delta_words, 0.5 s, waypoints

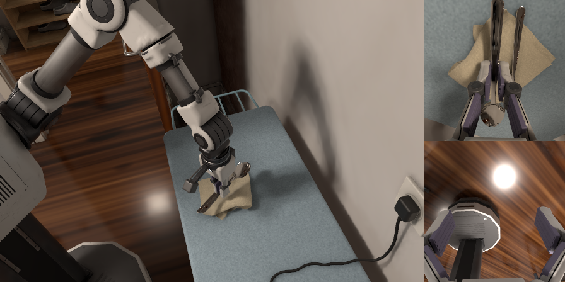R -237 802 -82, 0 100 0, -51 0 -86, 96. L -61 757 521, 0 100 0, -73 0 68, 7. Camera 1701, -8 74 67, 99 11 0

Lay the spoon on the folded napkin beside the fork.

R right 0 L left 2 down 39 near 6 tipaway 0 close 7
